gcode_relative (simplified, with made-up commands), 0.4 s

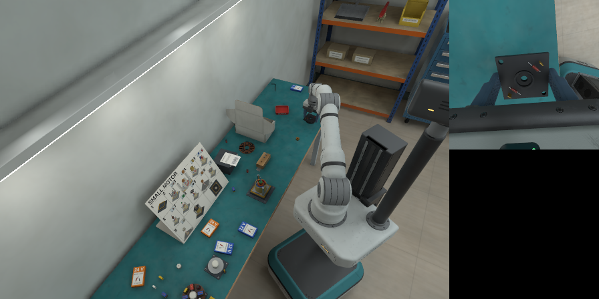R -372 -569 65, 0 0 -100, -35 94 0, 71. Base. Camera 652 353 1273, -26 -62 -74, -86 50 -11

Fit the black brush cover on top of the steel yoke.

G91 G1 X61.3 Y26.3 Z55.4 A0.0 B0.0 C0.6 S57.9
